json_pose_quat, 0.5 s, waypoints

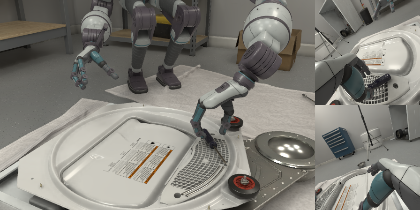R 518 -377 251, 73 35 -59, 48 -88 6, 119, tips 21 -14 152, 34 130 154, 9 130 155. L 860 -88 163, 0 0 -100, 14 99 0, 46, tips 21 -24 153, 34 -91 155, 9 -91 154. Camera 1542 -503 600, -86 30 -41, 33 94 0
{"right": {"position": [0.518, -0.377, 0.251], "rotation": [0.084, -0.861, -0.234, -0.444], "gripper": 0.119, "thumb": [0.021, -0.014, 0.152], "index": [0.034, 0.130, 0.154], "middle": [0.009, 0.130, 0.155]}, "left": {"position": [0.860, -0.088, 0.163], "rotation": [0.001, -0.070, -0.998, 0.002], "gripper": 0.046, "thumb": [0.021, -0.024, 0.153], "index": [0.034, -0.091, 0.155], "middle": [0.009, -0.091, 0.154]}}

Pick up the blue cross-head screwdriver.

{"right": {"position": [0.518, -0.376, 0.251], "middle": [0.008, 0.130, 0.155]}, "left": {"position": [0.861, -0.086, 0.154], "rotation": [0.001, -0.074, -0.997, 0.002], "gripper": 0.047, "thumb": [0.022, -0.024, 0.153]}}
